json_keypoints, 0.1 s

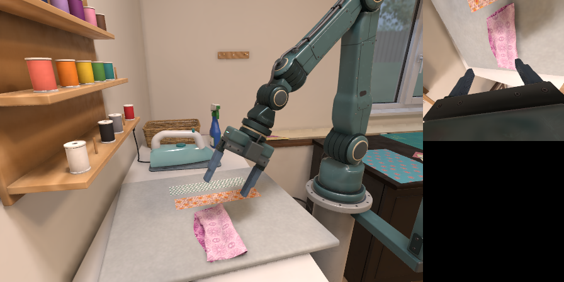R 355 97 144, 48 13 -87, -87 -7 -49, 90. Camera 444 555 400, -11 -94 -31, -99 12 -2
{"arm": {"points": [297.6, 81.6, 247.5, 403.0, 101.6, 170.7, 307.9, 93.4, 116.5]}}

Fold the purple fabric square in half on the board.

{"done": true}
